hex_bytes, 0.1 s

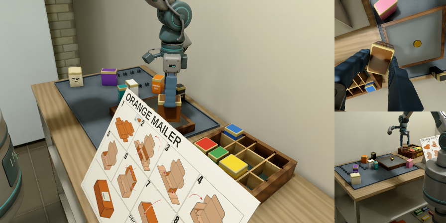R 23 392 752, 0 100 1, -1 -1 100, 49. Base. Camera 565, 2 51 86, 100 -4 0

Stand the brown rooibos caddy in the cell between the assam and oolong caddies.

73A7897F17F87F7670914800800800
